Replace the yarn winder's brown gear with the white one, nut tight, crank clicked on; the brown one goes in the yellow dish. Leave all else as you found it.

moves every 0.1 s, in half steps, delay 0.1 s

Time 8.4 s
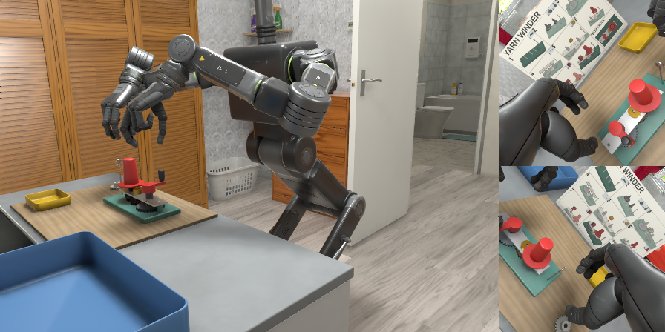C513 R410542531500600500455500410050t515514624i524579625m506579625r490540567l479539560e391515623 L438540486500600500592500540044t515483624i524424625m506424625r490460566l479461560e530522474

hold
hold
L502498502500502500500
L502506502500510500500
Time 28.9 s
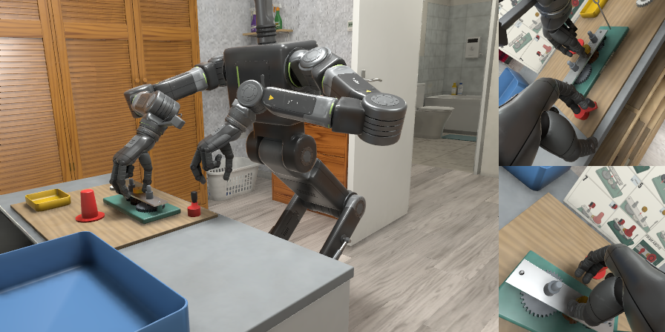C513 R426573493500600501428501431035t517521624i524572625m506570625r490540566l479539560e410524582 L476566498500600500596500527044t515483624i524424625m506423625r490460566l478461559e572529477

R476498537
R462500526t494501500m500501500
R461500516t494504500
R499498526t495507500
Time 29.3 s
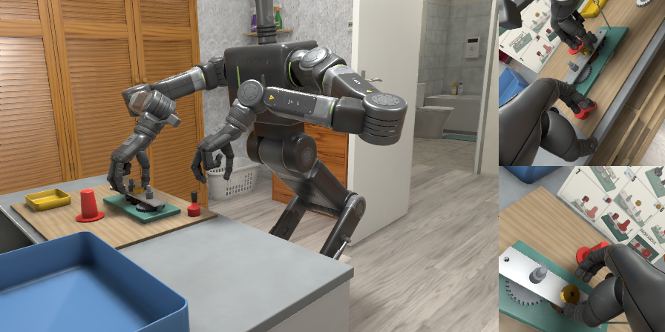C513 R421573499500600500428500431041t516516625i524572625m506572625r490540566l479539560e406524588 L476566498500600500596500527044t515483624i524424625m506423625r490460566l478461559e572529477

R546498539t498506500e497514510
R557498525t501501500
R540498498
R531498480t502499500i500496500
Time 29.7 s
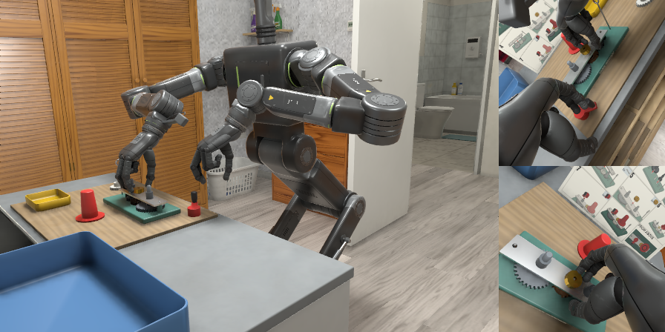C513 R427572503500600500427500431037t513523625i524578626m506572625r490540566l479539560e405525590 L476566498500600500596500527044t515483624i524424625m506423625r490460566l478461559e573529477

R531498476t501499500i500493500
R537498482i500493500
R533498486i500498500m501494499
R492498469m501491498
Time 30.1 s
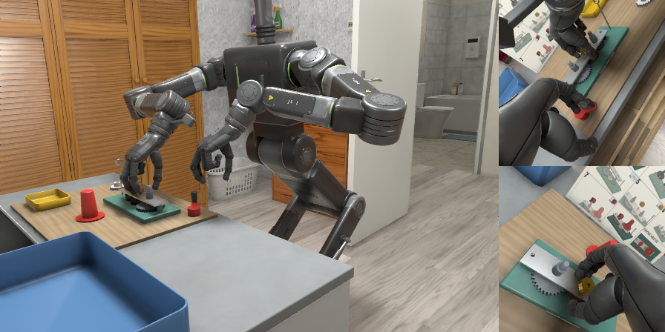C513 R432572498500600500428500431038t515522625i524571626m506579627r490540566l479539560e409525584 L476566498500600500596500527044t515483624i524424625m506423625r490460566l478461559e573529477

R446498455i500502500m500491498
R445496479m500498500
R471498516m500501501
R482496535m500502501
